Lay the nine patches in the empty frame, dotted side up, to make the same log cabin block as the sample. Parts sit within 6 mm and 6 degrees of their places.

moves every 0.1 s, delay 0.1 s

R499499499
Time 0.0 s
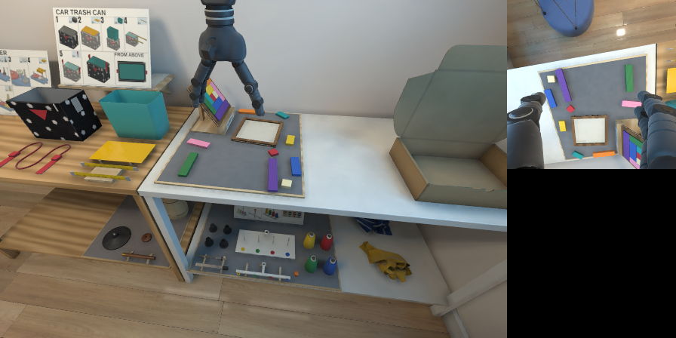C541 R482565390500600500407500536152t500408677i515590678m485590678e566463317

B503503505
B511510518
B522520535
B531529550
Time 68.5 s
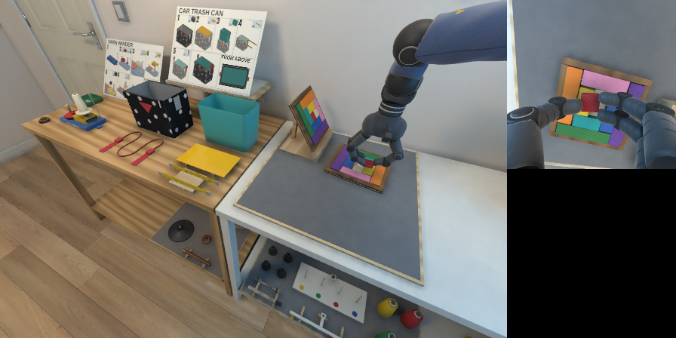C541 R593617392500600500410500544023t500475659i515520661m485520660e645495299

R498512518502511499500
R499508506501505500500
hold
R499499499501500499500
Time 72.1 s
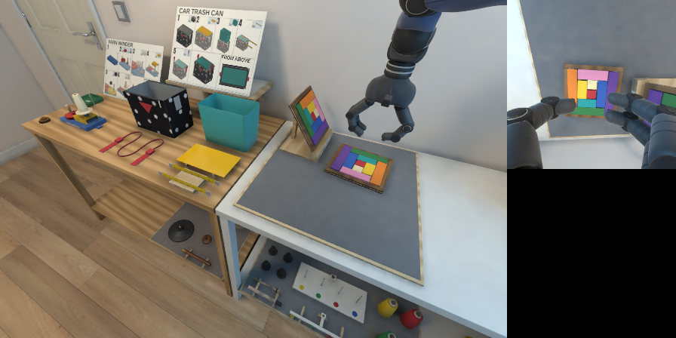C541 R589592390502600502418500557046t500465659i515534661m485533660e639481295

hold
hold
hold
hold
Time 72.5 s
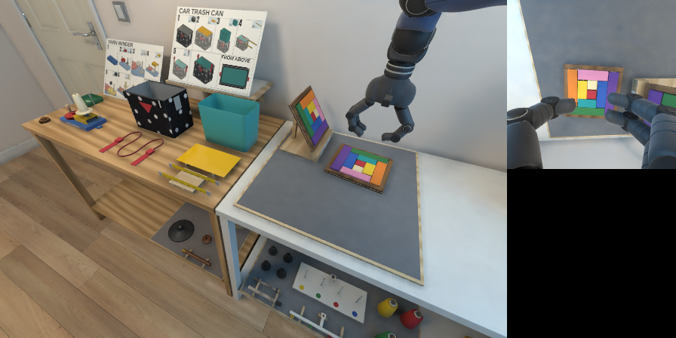C541 R589592390502600502418500557046t500465659i515534661m485533660e639481295

hold
hold
hold
hold
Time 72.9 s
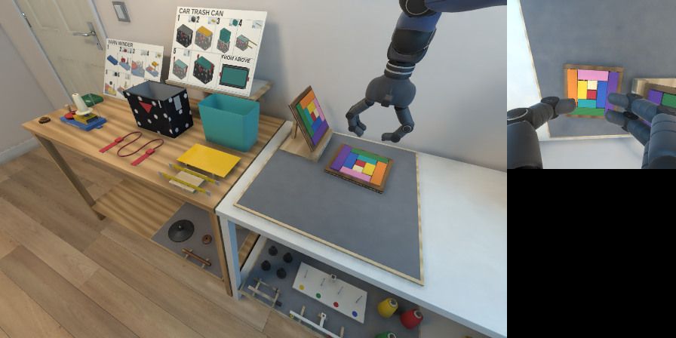C541 R589592390502600502418500557046t500465659i515534661m485533660e639481295

done
